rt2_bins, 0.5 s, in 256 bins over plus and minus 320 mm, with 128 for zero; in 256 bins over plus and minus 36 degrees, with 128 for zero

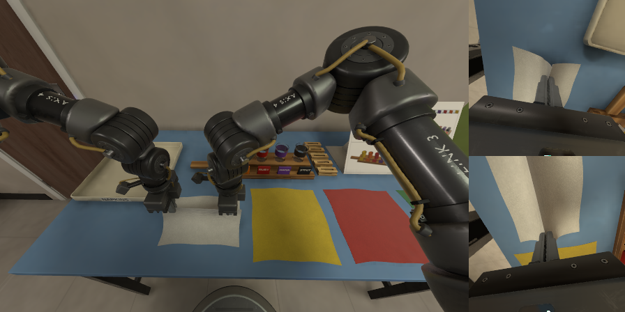R 376 16 888, 0 0 -100, 100 -1 0, 2. L 382 196 890, 0 0 -100, 100 -1 0, 2. Base. Head 0 43. Camera 133 0 1346, 73 0 -68, 0 -100 0

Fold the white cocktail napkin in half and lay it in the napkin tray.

0 128 128 149 128 128 128 255 128 128 149 128 128 128 255 128 128 128 128 128
